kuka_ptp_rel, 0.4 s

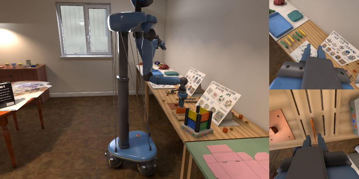R joints 35 -6 100 0 -94 -29, 344 -397 898, 0 0 -100, -10 -100 0, 26. L joints 30 20 142 0 -112 0, 481 448 1315, 66 38 -65, 50 -87 0, 26. Torso joints 834. Base. Camera -366 -1728 1523, 20 93 -31, 98 -21 1

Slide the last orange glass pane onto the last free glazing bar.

R: PTP_REL {A1 0.02, A2 0.55, A3 -5.57, A4 0.01, A5 4.98, A6 -0.28}
